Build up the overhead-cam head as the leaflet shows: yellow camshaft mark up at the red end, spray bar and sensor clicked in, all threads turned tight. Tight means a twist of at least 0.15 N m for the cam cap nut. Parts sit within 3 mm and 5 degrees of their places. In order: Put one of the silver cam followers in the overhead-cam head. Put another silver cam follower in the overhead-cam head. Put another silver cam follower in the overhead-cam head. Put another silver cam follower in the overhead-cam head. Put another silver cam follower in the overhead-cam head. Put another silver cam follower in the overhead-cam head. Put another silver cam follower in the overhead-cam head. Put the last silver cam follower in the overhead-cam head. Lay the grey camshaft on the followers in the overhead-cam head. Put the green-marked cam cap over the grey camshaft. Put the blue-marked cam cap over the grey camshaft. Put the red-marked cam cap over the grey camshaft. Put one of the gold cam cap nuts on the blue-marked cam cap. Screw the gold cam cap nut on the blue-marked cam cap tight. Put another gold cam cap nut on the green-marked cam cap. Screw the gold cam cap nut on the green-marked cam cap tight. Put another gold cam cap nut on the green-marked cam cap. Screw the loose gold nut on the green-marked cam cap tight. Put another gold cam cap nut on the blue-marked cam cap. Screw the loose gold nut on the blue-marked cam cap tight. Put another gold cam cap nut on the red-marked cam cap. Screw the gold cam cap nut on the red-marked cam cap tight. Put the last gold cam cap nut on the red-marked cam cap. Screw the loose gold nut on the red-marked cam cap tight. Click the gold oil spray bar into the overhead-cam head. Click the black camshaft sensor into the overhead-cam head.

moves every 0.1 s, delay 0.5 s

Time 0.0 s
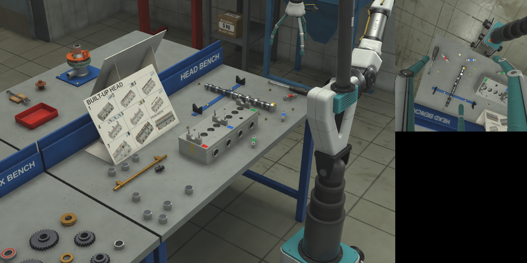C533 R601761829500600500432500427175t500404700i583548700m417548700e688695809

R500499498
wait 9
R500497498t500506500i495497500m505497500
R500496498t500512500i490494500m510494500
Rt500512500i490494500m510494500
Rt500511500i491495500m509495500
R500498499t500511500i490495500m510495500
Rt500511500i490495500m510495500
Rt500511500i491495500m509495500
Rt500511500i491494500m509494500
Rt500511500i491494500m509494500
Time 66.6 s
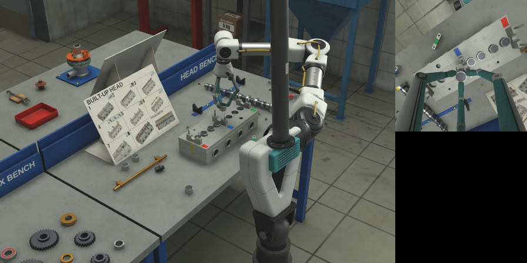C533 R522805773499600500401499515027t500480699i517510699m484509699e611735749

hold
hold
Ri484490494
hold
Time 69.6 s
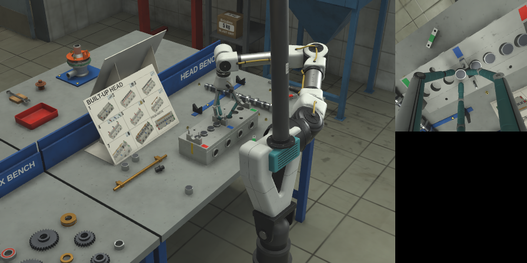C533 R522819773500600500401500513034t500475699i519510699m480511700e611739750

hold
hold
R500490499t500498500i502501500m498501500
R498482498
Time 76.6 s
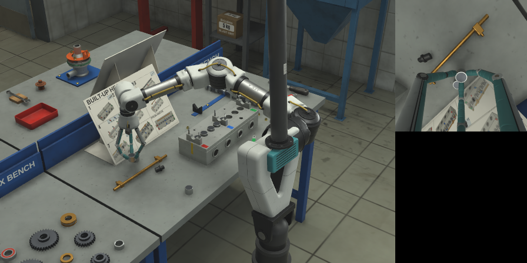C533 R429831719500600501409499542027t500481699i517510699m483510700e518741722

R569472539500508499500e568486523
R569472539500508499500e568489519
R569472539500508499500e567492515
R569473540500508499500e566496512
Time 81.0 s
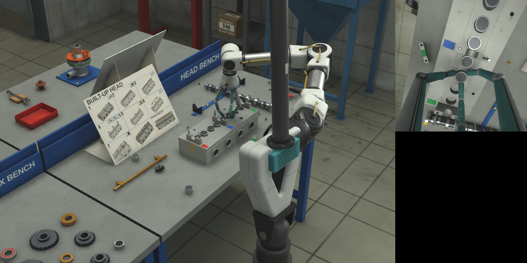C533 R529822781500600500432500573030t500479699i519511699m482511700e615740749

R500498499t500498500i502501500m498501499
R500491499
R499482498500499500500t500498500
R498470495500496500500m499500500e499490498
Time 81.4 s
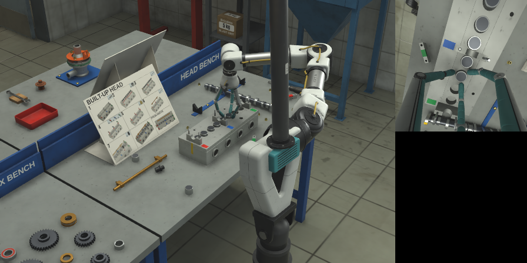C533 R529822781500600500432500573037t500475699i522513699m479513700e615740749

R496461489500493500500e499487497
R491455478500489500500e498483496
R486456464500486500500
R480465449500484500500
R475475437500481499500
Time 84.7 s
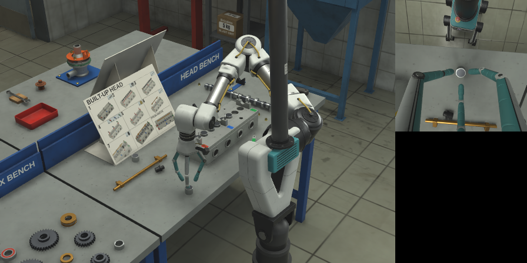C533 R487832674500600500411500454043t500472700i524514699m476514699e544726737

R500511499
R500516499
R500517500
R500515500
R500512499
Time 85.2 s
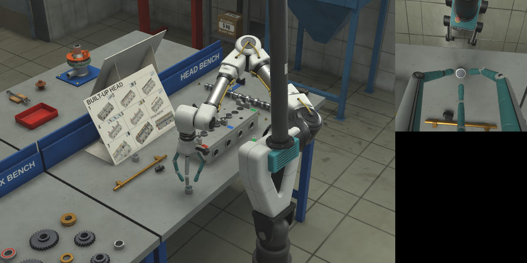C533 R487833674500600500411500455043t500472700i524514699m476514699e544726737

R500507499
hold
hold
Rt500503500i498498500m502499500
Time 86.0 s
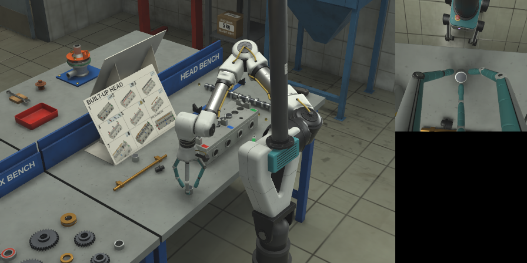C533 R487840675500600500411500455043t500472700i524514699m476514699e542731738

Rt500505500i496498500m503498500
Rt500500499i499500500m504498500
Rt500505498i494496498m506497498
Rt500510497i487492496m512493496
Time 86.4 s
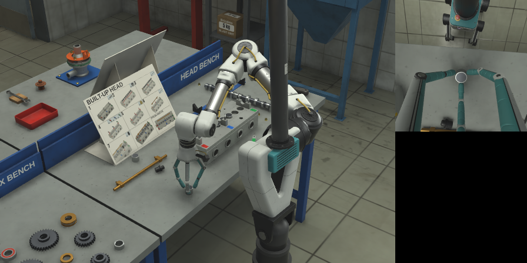C533 R487840675500600500411500455034t500477699i520511699m480512699e542731738

Rt500513497i484491495m514492495
Rt500509497i488493495m511493496
Ri488493496
hold
Rt500509498
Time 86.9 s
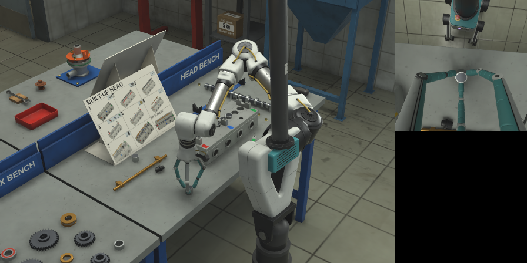C533 R487840675500600500411500455028t500480699i518510700m482511699e542731738

hold
hold
R500491499500501500500
R500482499500503500500
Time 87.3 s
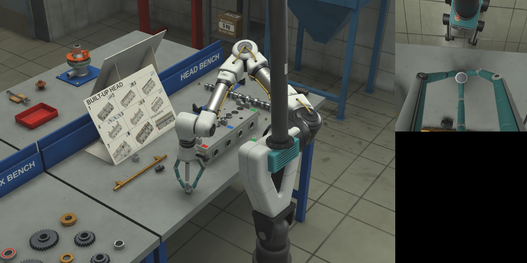C533 R487840675500600500411500455027t500481699i517510699m482511699e542731738

R501469501500506500500e513480499
R503459504500509500500
R506449512500513500500
R510443521500516500500t500510497i487492495m514492495
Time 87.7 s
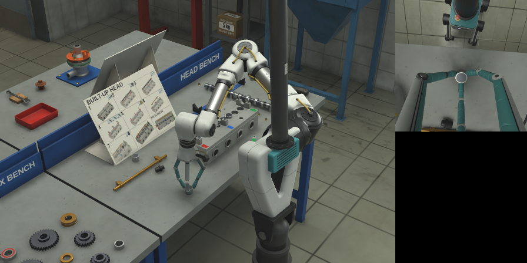C533 R487840675500600500411500455027t500481699i517510699m482511699e542731738

R516444535500520499500t500511496i485491494m515491494e553473508
R522449547500522499500t500513496i483490494m517490494
R527458558500525499500
R530468565500526499500
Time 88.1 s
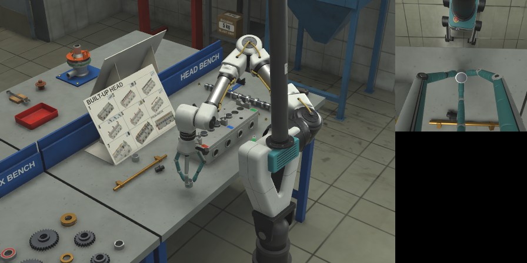C533 R487831676500600500408500461027t500481699i517510699m482511699e546726738

R532478569500527499500e569507513
R532485570501528499500e566511511
R532489571501529499500e562514508
R532490571501529499500e558517506
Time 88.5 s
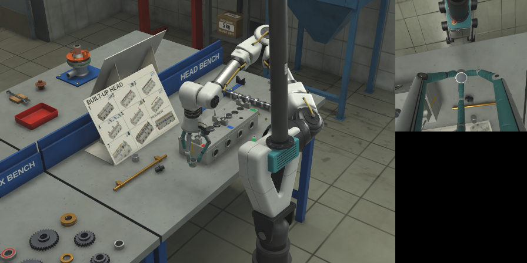C533 R492814688500600499402500482027t500481699i517510699m482510699e561717740

R533490572501529499500e555517503
R533491572501529500500e549518501
R533491572501529500500e544517499
R533491572501529499500
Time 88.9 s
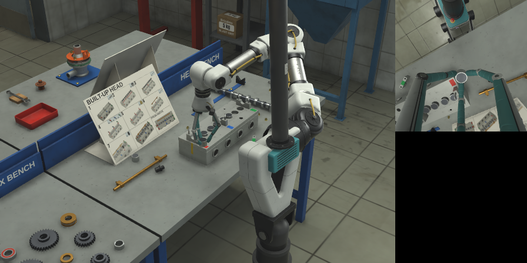C533 R502806711500600499401500513027t500481699i517510699m482510699e583718745

R533491572501528499500
R532490572501527499500
R532492571501526499500e522513498
R532494570501525499500e516512499
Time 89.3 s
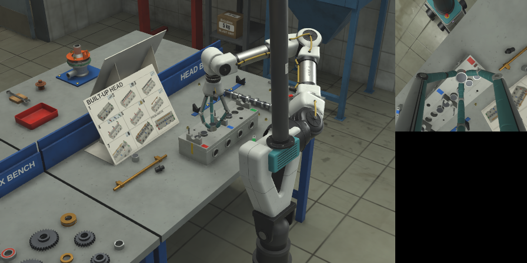C533 R512804735499600499410500544027t500481699i517510699m482510699e601723747

R531500566501523499500e512509499
R528505560501520500500
R524514551502517500500
R520521541502515500500
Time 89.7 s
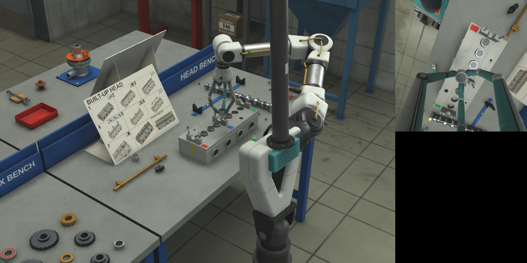C533 R522801759500600499428501570027t500481699i517510699m482510699e613729746

R514526528501512499500
R508528517501510499500
R504526508e501517504
R502522502501503500500
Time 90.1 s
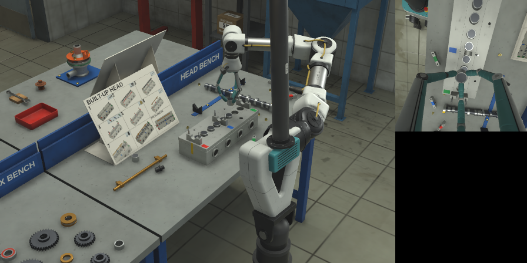C533 R531802781500600499448501585027t500481699i517510699m482510699e617732746

R501514499
hold
hold
hold
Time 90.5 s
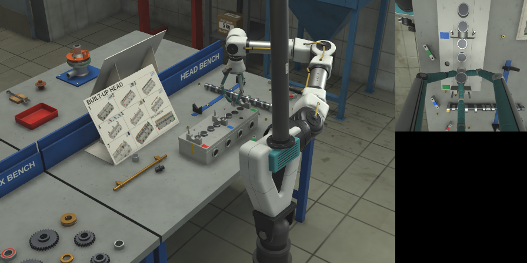C533 R536810790500600499460501592027t500481699i517510699m482510699e617736747

Rt500512497m517490493
hold
R499501498
R499505498
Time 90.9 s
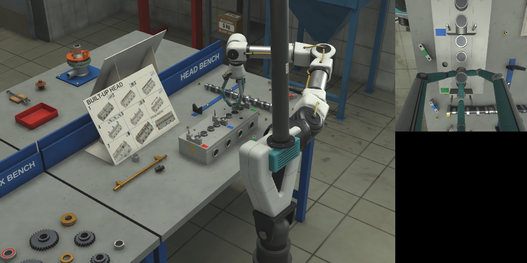C533 R536815791500600500462500592027t500481699i517510699m482510699e618740748

R499510497
R500513498
R500513498
R500511498
R500507498
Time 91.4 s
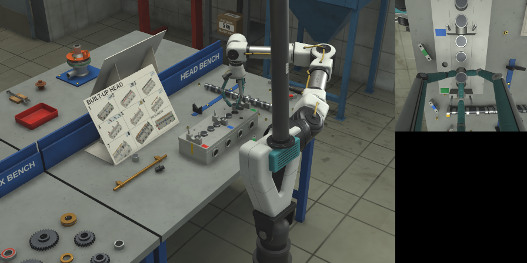C533 R536816791500600500462500592027t500481699i517510699m483510699e618740748

hold
hold
hold
hold
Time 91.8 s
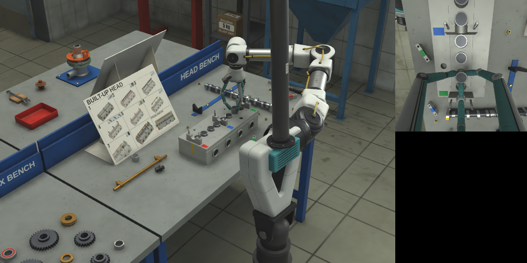C533 R536820791500600500461500592027t500481699i517510699m483510699e618741748

Rt500506498i491495497m509495497
Rt500501500i500500501m500500501
Rt500499500i501500500m499500500
Rt500498500i501501500m499501500
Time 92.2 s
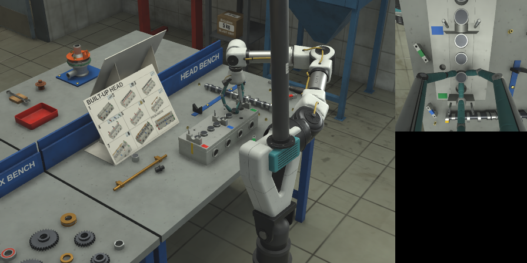C533 R536822791500600500461500592027t500481699i517510699m483510699e618742749

Rt500498500i501501499m499501499
Rt500497500i502501500m498501500
R500499498i503501500m498501500
Rt500497500i503501500
Rt500498500i502501500
Rm499500500
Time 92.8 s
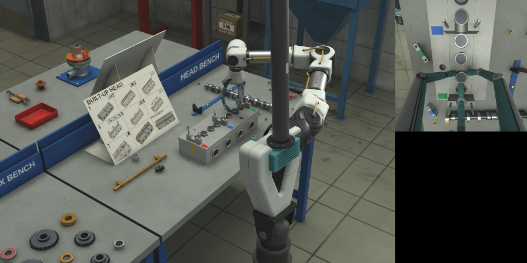C533 R536822791500600500461500592030t500480699i519511700m481511699e618742748

R500494499t500497500i502502500m497501500
R499486498
R491481497500499500500
R480481494500498500500
R465486496500496500500e469487506
R451491501500494500500e454485508
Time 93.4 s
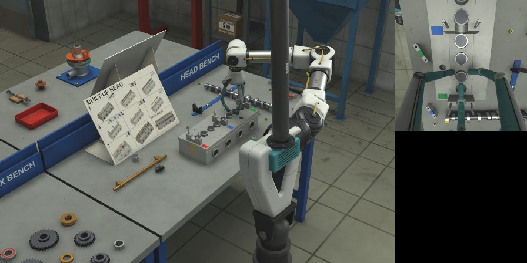C533 R536822790500600500461500592038t500475699i522512699m479513699e618742749

R439496505500493500500e440487509
R429500503501492500500e430490508
R422503499501491500500e425495505
R420506494501490500500e422498501
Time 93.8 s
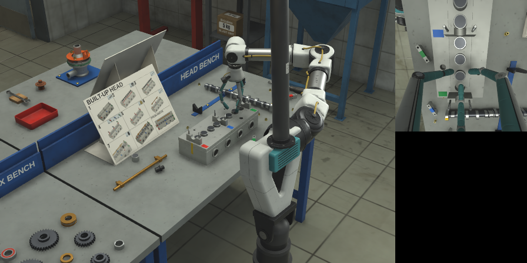C533 R534818790500600500461500592043t500472699i524514700m476514699e616740749

R419507489500489501500
R420509484500489501500
R422509479501489501500
R424508472501488501500e430512486
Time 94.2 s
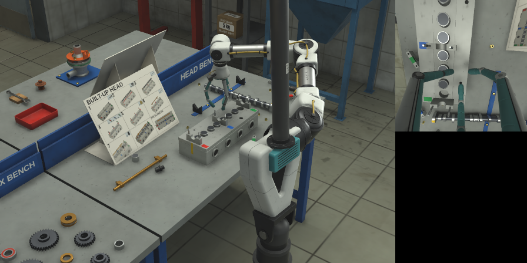C533 R516816791500600499454501589043t500472699i524514700m476514699e599735751

R427508464501488501500e435510482
R431508457501488501500e440509480
R435509450500489501500e445509478
R440509444500489501500e451509478
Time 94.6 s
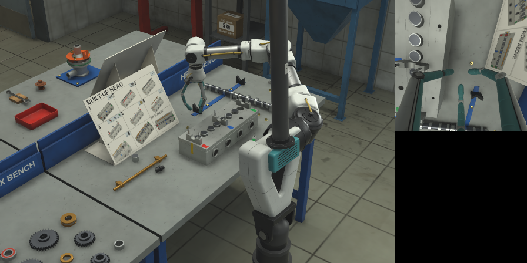C533 R493818789501600499446501584043t500472699i524514700m476514699e573735750

R445508440500489501500e455509478
R450508436501489501500e459508478
R455508436501490500500e463506476
R461508437500491500500e465506477
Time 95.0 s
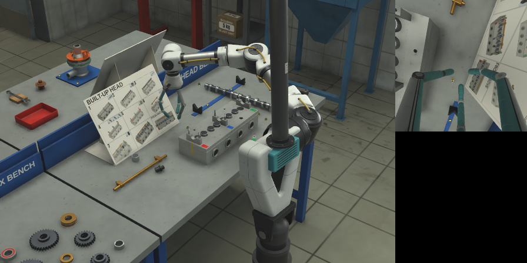C533 R469821780500600500435501576043t500472699i524514700m476514699e552738745

R468507441500492500500e471506480
R475506445500493501500e478503484
R480506452500494501500
R481506461500495501500
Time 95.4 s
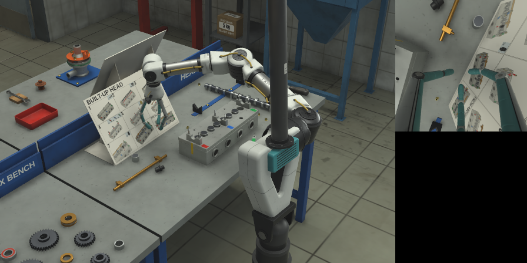C533 R447825760500600500425500566043t500472699i524514700m476514699e537740737

R483507470
R485509480500498500500
R490508488
R494505493500499500500
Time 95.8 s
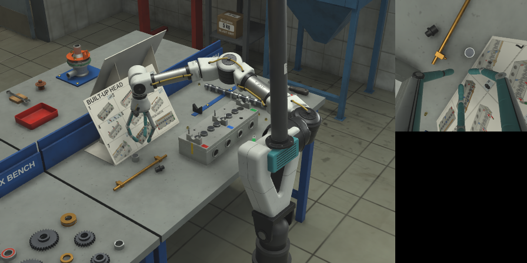C533 R436828740500600500419500559043t500472699i524514700m476514699e527741730

hold
hold
hold
R501505499
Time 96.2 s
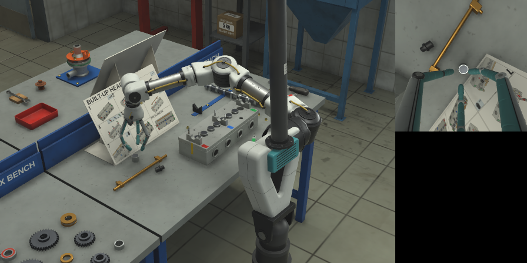C533 R430830730500600500417500555043t500472699i524514700m476514699e522742726

R501511499
R500516499
R500517499
R500515498500500500500e495508497
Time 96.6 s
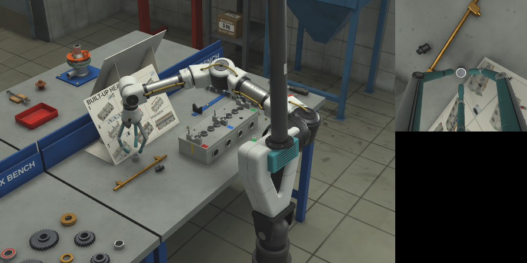C533 R429832728500600500416500554043t500472699i524514700m476514699e520743725

R500511498e496506497
R500506498
hold
hold
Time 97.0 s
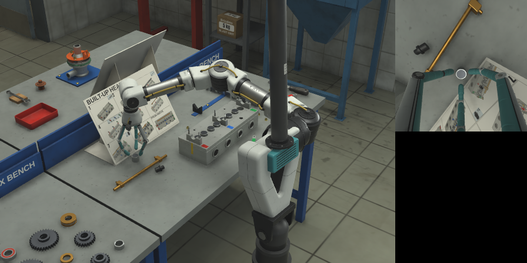C533 R429836729500600500416500554043t500472699i524514700m476514699e520745725

Rt500502500i498498500m502499500
R501499499t500504500i496497500m504498500
Rt500504500i496497500
Rt500504500i496498500m504498500
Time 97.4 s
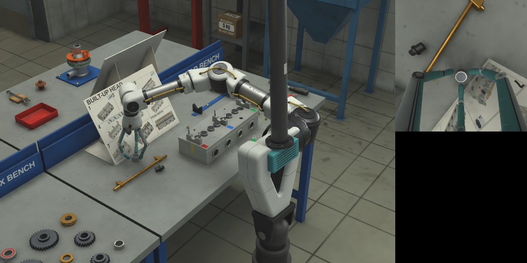C533 R429839728500600500416500554043t500472699i524514700m476514699e520747725

Rt500504500i496498500m504498500
Rt500504500i496498500
Rt500504500i495498500m504498500
Rt500503499i495498498m504498499
Rt500508497i489494496m510494496
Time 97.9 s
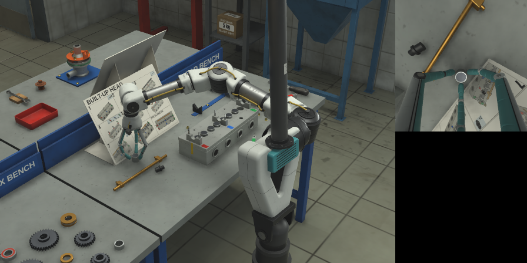C533 R429840728500600500416500554035t500476699i521512699m479512699e520747725

Rt500512495i483490493m517490493
Rt500513496
Ri483490494m517490494
hold
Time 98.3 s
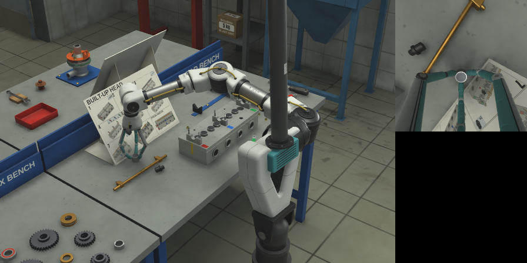C533 R429840728500600500416500554029t500479700i518510700m482511700e520747725

hold
R504493501
R509487505500501500500
R518483514500502500500
R526483523500504500500
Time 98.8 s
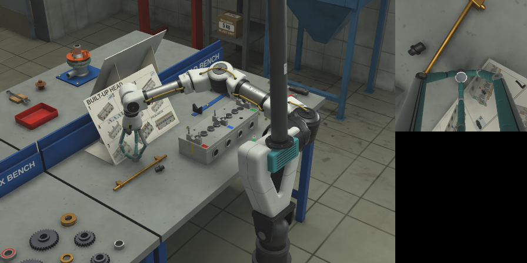C533 R429840728500600500416500554027t500481698i517510699m483510699e520747725

R535483534500506500500e532488524
R543482544500507500500e538487527
R550481550500508500500e544485528
R555481552500509499500
R559481552500510499500
